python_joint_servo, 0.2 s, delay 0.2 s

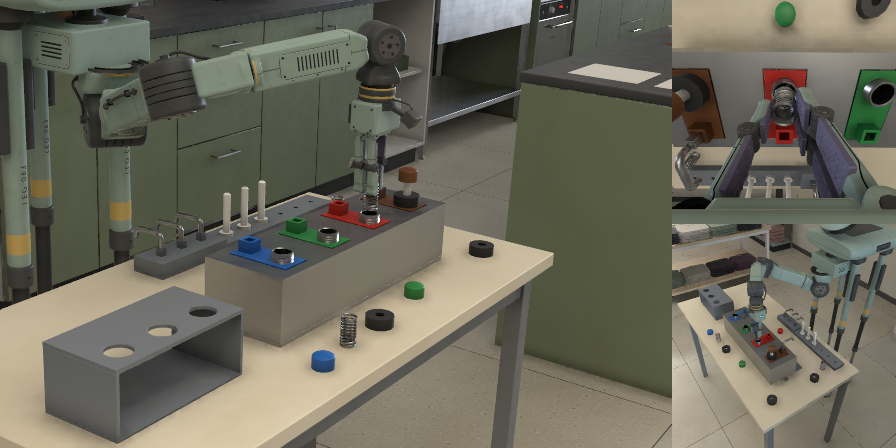R joints 35 110 -80 90 -70 100 58, 734 115 190, 0 0 -100, 0 -100 0, 24. Torso joints 598. Base. Camera 1713 -1509 753, -51 80 -32, 83 56 5
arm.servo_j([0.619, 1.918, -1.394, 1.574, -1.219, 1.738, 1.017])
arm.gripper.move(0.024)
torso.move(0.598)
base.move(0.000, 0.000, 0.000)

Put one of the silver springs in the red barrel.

arm.servo_j([0.627, 1.906, -1.403, 1.591, -1.229, 1.724, 1.022])
arm.gripper.move(0.019)
